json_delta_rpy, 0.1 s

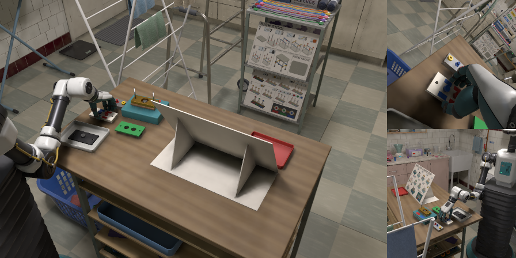R 550 -249 28, -1 -4 -100, 98 -20 0, 47, tips 16 21 124, 21 83 125, 4 82 125, -12 85 121, -27 87 110. Base. Camera -614 -804 993, 75 11 -65, 14 -99 -1

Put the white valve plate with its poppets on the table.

{"arm": {"position": {"x": 2.5, "y": -6.4, "z": 19.1}, "rotation": {"roll": 0.5, "pitch": 0.0, "yaw": 0.0}, "grip": 0.40, "thumb": {"thumb_x": -0.9, "thumb_y": -8.5, "thumb_z": 1.4}, "index": {"index_x": -0.2, "index_y": 3.7, "index_z": 0.0}, "ring": {"ring_x": 0.0, "ring_y": -1.1, "ring_z": 0.0}, "little": {"little_x": 0.0, "little_y": -1.7, "little_z": 0.0}}}
